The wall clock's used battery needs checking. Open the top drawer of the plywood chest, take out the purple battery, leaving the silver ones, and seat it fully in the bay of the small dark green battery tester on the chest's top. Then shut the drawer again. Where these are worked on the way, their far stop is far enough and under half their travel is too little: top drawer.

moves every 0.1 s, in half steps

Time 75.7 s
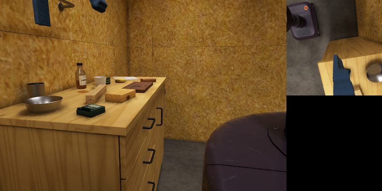C512 R447484352500600500402500521116e489390315

R502496499500500500460
R519498507501500502460
R544498523502500503460
R567496540506500506460
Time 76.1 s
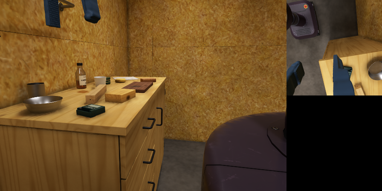C512 R453485356498600501402498521067e493389316

R580494552507502507460
R590498556508502504474
R587500560508502504500
R588504557508502504500
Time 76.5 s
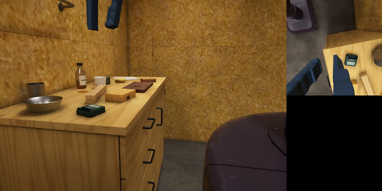C512 R472486369492600505403491522032e508386320

R587506562509502506500
R584512562509500506500
R584520565511500505500
R579526565511502505500
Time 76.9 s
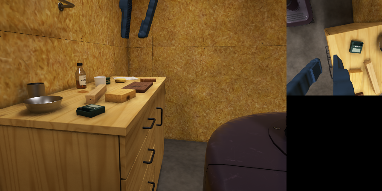C512 R490490383486598511403484521032e525386327

R575530566511504505500
R571538568511502505500
R569546567511502505500
R561552567509502506500
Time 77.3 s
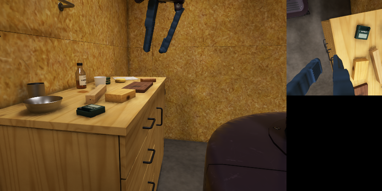C512 R504500398481597516405478521032e538392337

R555558565509502506500
R547564567511502505500
R542570563511502505500
R535574563511502505500
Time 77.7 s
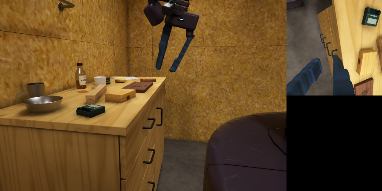C512 R514515413476595521406471520032e549403350

R528578561511502505500
R521582561509502503500
R519582557509502503500
R513584556511504505500
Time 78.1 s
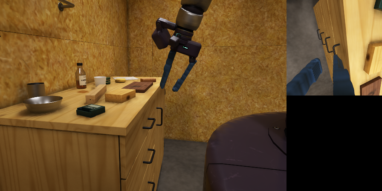C512 R518533426472593525408467519032e555419363

R509584557511504505500
R504588553509502503500
R503588555509502503500
R503584555511504502500
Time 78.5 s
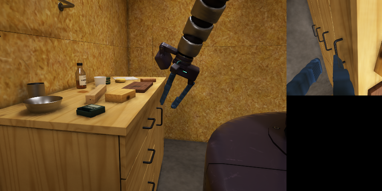C512 R519553438467590528410461519032e556439373

R504584550510504501500
R505572544508504502500
R508554533507504500500
R505530518
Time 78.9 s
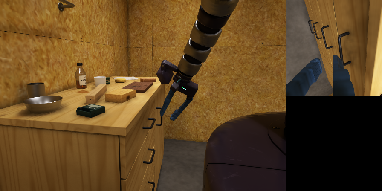C512 R520567447465588532411459518032e551456378

R502510506
R499498498503500498500
hold
R500496500
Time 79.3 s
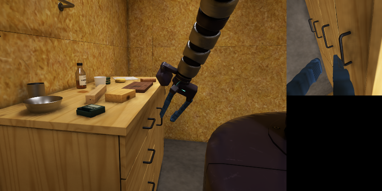C512 R520568447466588533410459518032e551458378

R487500506
R466508513500500500494
R450520519
R448532520
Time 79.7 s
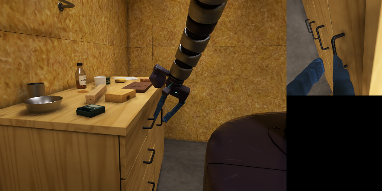C512 R512572450466589532410459518026e543461381

R458538520
R472542519
R484538513
R499526510504502499500
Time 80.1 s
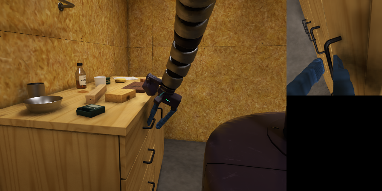C512 R506581454466589532410459518026e533470385

R505512504
R503500501
R502496499
R502496499500500500481
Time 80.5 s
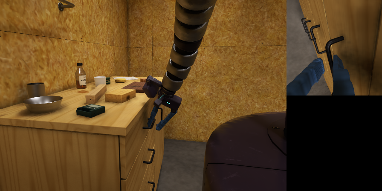C512 R506583455467588533410459518026e533472385

hold
hold
hold
hold
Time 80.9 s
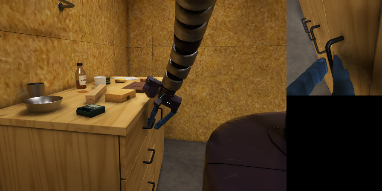C512 R506583455467588533410459518010e533472385

hold
hold
R516496495
R539496491
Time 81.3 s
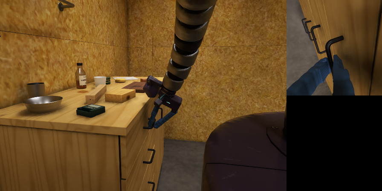C512 R508583454467588533411459519010e533472385

R568496484
R592496480502498499492
R604496477e585490494
R613496475
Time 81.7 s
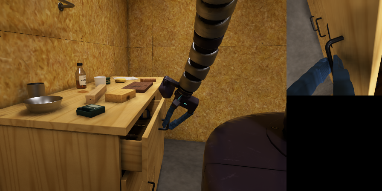C512 R526582451467588534411459519010e547470384

R615496474e592494494
R610496475e587496490
R612496477e578504487
R610496478e578504487
